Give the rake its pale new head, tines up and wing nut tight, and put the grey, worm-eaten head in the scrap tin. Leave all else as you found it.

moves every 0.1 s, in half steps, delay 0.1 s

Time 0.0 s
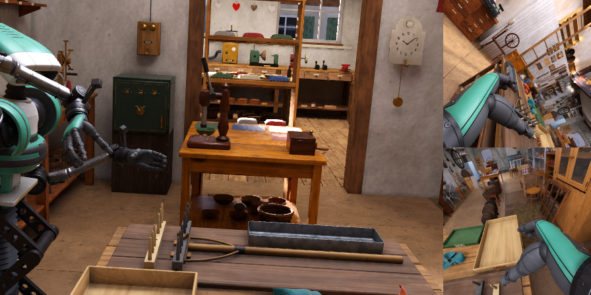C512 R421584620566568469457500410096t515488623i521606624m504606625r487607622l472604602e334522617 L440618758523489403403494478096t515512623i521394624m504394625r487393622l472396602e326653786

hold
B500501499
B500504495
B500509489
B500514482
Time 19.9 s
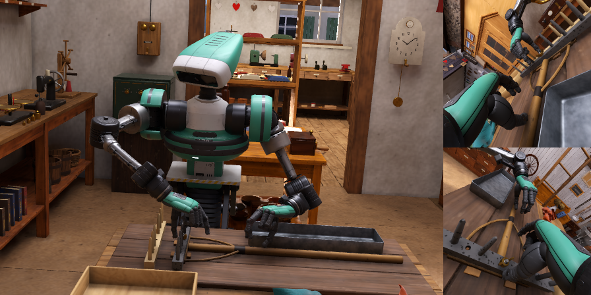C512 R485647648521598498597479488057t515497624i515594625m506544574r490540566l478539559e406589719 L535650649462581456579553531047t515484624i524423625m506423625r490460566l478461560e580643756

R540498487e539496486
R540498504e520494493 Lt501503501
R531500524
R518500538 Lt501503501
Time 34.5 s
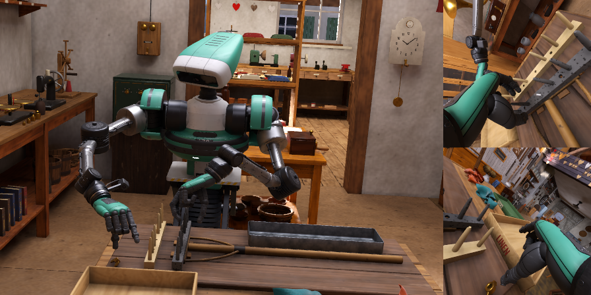C512 R441642612529589465558455432072t515488623i515605624m506543574r490540566l478539560e397595724 L484636650496591460600504500046t515484624i524423625m506423625r490460566l478461560e560626723

hold
hold
R500504500
R500508500
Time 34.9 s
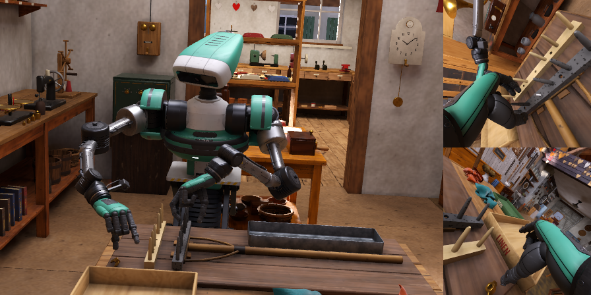C512 R441643611529589465557455432072t515488623i515605624m506543574r490540566l478539560e398595724 L484636650496591460600504500046t515484624i524423625m506423625r490460566l478461560e560626723

R502516501
R502520501
R502522501498502499500
R502516501
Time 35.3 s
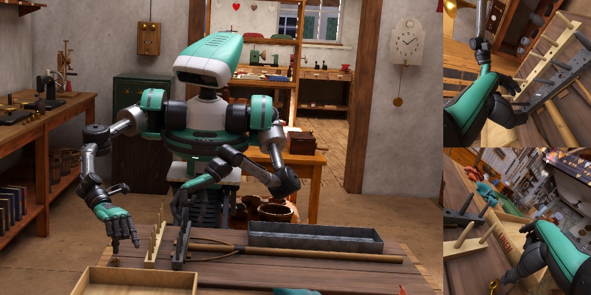C512 R441646611529589465557455432072t515488623i515605624m506543574r490540566l478539560e399597724 L484636650496591460600504500046t515484624i524423625m506423625r490460566l478461560e560626723

R504510502e501516503
R504506502e504516502
R505506504
R507504505
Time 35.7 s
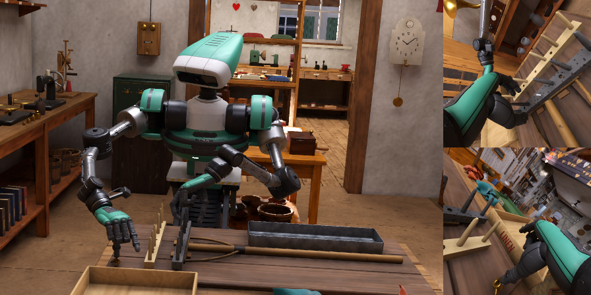C512 R441648611529589464556454431072t515488623i515605624m506543574r490540566l478539560e399600724 L484636650496591460600504500046t515484624i524423625m506423625r490460566l478461560e560626723

R508504506
R508504506
R508504506
R508502506
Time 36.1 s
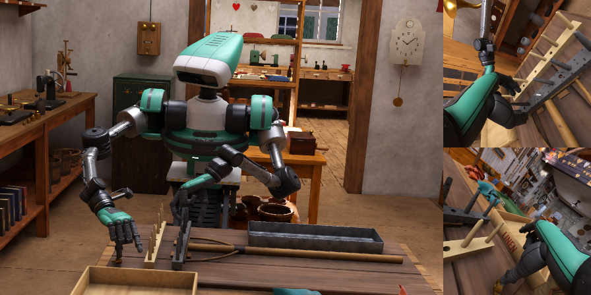C512 R443649613529589464556454431072t514488623i515605624m506543574r490540566l478539560e398601725 L484636650496591460600504500046t515484624i524423625m506423625r490460566l478461560e560626723

R508502506
R508502506
R508502506t502500500
R508502506
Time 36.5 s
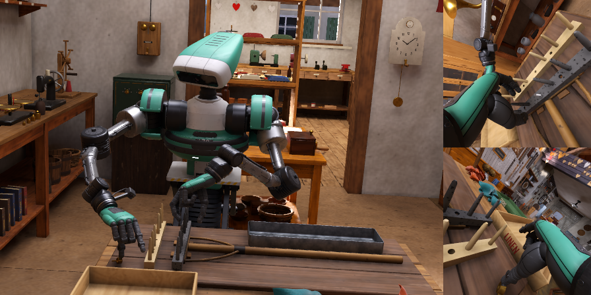C512 R445649614529589464556454431072t514488623i515605624m506543574r490540566l478539560e397600725 L484636650496591460600504500046t515484624i524423625m506423625r490460566l478461560e560626723

R510502507
R510504507t502500500
R510504507
R510502507t501499500
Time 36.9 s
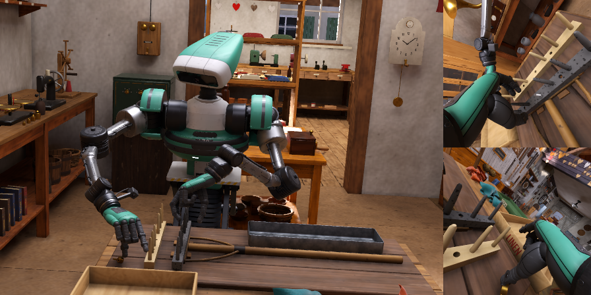C512 R447650615529589464556454431071t516488623i515605624m506543574r490540566l478539560e397600726 L484636650496591460600504500046t515484624i524423625m506423625r490460566l478461560e560626723

R512496507
R515490511t499500500
R513478510
R509464508
